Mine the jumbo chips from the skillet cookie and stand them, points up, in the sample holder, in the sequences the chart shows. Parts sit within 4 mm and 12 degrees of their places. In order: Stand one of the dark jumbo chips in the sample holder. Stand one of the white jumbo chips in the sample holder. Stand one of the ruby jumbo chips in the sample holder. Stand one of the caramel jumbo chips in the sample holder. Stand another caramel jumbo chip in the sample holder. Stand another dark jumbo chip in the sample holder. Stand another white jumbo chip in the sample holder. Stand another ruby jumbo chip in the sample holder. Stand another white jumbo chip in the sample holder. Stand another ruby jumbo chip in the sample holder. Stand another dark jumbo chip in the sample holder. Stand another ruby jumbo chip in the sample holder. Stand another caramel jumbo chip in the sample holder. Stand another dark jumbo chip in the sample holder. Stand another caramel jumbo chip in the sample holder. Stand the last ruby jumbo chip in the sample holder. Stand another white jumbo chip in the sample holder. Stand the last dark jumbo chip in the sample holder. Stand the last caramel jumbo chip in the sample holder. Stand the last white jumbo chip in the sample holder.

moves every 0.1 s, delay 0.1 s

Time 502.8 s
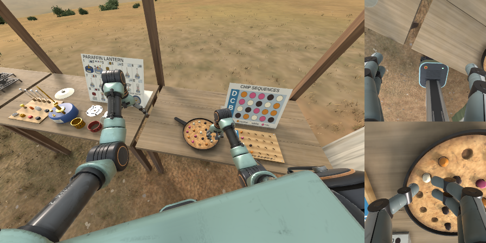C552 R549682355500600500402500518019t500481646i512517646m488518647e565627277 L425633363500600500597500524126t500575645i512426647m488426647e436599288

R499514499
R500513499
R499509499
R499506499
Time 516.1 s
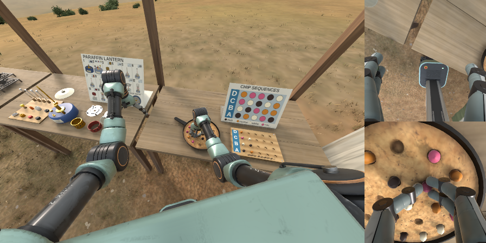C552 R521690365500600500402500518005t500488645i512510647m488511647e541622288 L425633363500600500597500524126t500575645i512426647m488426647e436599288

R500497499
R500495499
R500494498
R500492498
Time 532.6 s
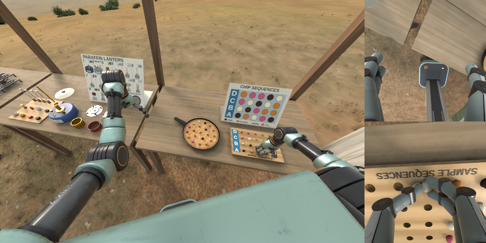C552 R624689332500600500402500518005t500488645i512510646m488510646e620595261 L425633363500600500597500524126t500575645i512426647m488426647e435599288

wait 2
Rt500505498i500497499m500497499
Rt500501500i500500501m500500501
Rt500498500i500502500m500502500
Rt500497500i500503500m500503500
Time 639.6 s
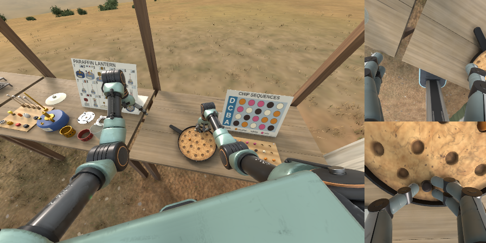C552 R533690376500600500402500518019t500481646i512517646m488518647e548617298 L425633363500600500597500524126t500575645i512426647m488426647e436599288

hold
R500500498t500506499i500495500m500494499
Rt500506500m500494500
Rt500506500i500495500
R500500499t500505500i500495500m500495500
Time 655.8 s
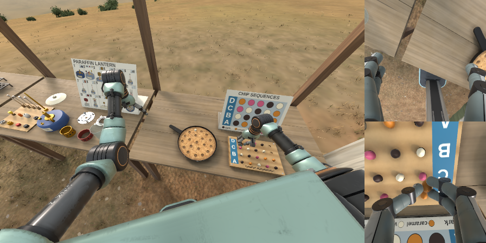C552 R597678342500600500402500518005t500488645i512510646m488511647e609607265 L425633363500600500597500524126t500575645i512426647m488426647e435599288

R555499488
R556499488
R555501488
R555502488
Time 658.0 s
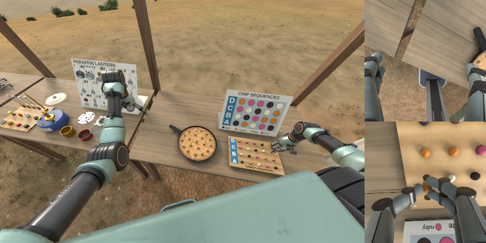C552 R645681333500600500402500518005t500488645i512510646m488511646e624586265 L425633363500600500597500524126t500575645i512426647m488426647e435599288

R498512498
R498513498
R499511499
R500509499
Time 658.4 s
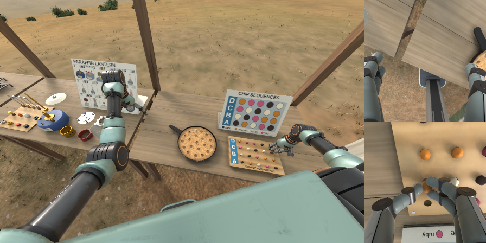C552 R645687333500600500402500518005t500488645i512510646m488511646e621591266 L425633363500600500597500524126t500575645i512426647m488426647e435599288

R500506498m500494497
R499503499
hold
R499499499
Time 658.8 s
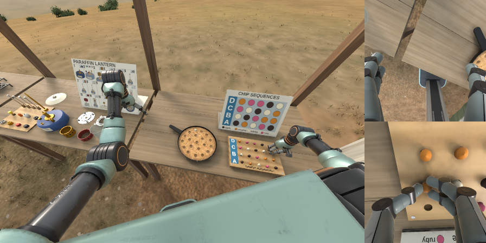C552 R645690333500600500402500518005t500488645i512510646m488511646e618595267 L425633363500600500597500524126t500575645i512426647m488426647e435599288

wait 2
Rt500504499i500497499m500497499
Rt500499500i500499500m500499500
Rt500498500i500502500m500501500
Rt500497500i500503500m500503500
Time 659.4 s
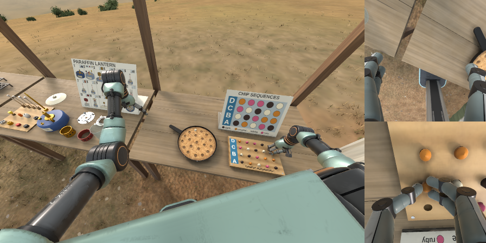C552 R645690333500600500402500518007t500487645i512510646m488511646e618595267 L425633363500600500597500524126t500575645i512426647m488426647e435599288

Rt500497500i500504500m500504500
Rt500497500i500504500m500504500
Rm500502500
hold
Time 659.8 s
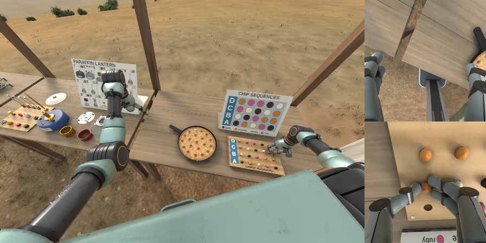C552 R645690333500600500402500518013t500484645i512514646m488515646e618595267 L425633363500600500597500524126t500575645i512426647m488426647e435599288

R499496498
R499491498
R499485499i500502500
R499480499t500499500m500501500
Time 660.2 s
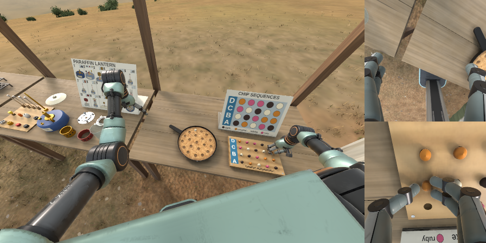C552 R645688333500600500402500518016t500483645i512515646m488516646e619593266 L425633363500600500597500524126t500575645i512426647m488426647e435599288

R494478500
R486479503
R474483508m500501500
R462490512
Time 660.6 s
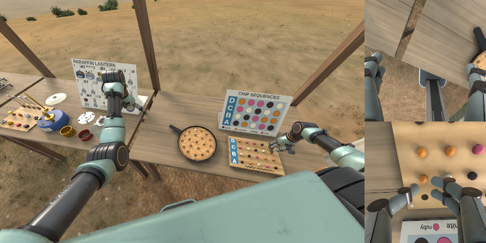C552 R642680334500600500402500518018t500482645i512517646m488516646e624585265 L425633363500600500597500524126t500575645i512426647m488426647e435599288

R454495515
R450498516
R449498517
R449499517
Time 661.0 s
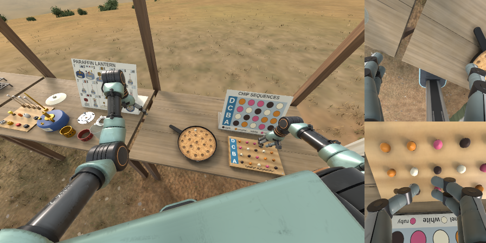C552 R624678341500600500402500518018t500482645i512517646m488517646e621591266 L425633363500600500597500524126t500575645i512426647m488426647e435599288

R448499518
R448499518
R447498518
R449498517
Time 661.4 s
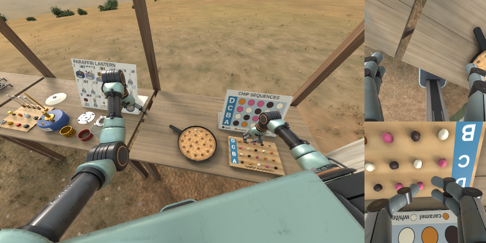C552 R602678349500600500402500518018t500482645i512517646m488517646e609606270 L425633363500600500597500524126t500575645i512426647m488426647e435599288

R450499517
R448499517
R448499517
R448498517
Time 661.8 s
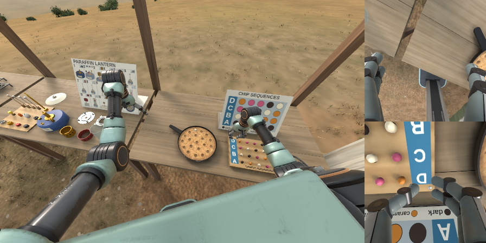C552 R581678356500600500402500518018t500482645i512517646m488517646e591617277 L425633363500600500597500524126t500575645i512426647m488426647e436599288

R449499517
R448499518
R450499517
R449499517
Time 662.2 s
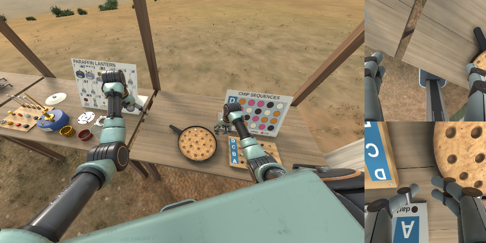C552 R559678364500600500402500518018t500482645i512517646m488517646e571622285 L425633363500600500597500524126t500575645i512426647m488426647e436599288

R448500517
R449502518
R453503516
R455504515
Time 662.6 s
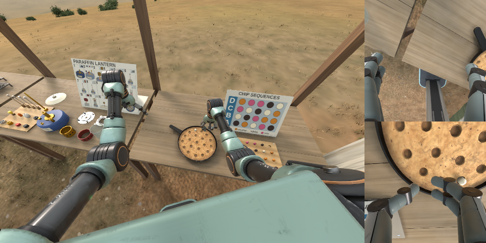C552 R538679372500600500402500518018t500482645i512517646m488517646e552620294 L425633363500600500597500524126t500575645i512426647m488426647e436599288

R466503511
R478502507
R488501502
hold
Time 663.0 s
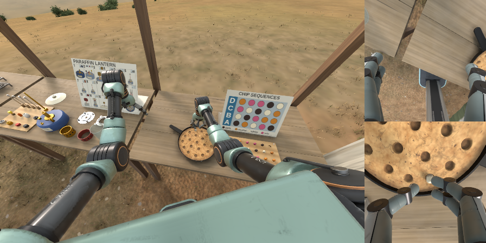C553 R523681378500600500402500518018t500482645i512517646m488517646e541614300 L425633363500600500597500524126t500575645i512426647m488426647e436599288

hold
R501499499
hold
hold
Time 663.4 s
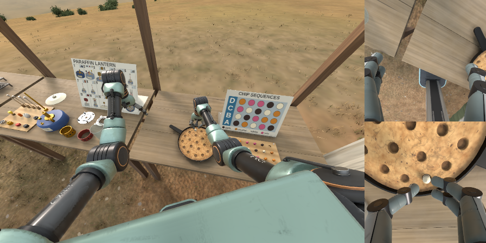C552 R522681378500600500402500518018t500482645i512517646m488517646e540614300 L425633363500600500597500524126t500575645i512426647m488426647e436599288

hold
hold
R501499498
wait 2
R500499499
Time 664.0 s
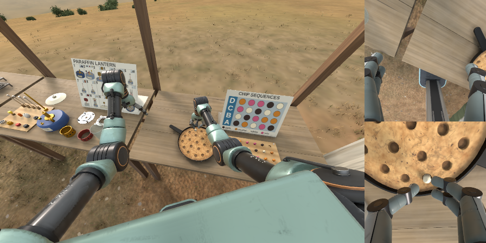C553 R522681378500600500402500518018t500482645i512517646m488517646e541614300 L425633363500600500597500524126t500575645i512426647m488426647e436599288

hold
R500500499
R500504499
R500508499
R499511499
R499513499
